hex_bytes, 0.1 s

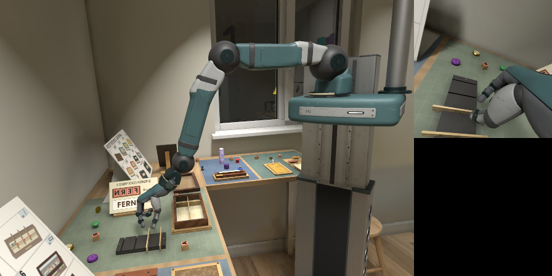R -220 445 751, -7 96 -27, -97 0 25, 10, tips 15 29 125, 15 64 126, 7 44 75. Base. Camera 503, -1 21 98, 100 5 0

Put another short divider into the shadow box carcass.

7EE80186980B8027FDE3C800800800800800800800800800800800800
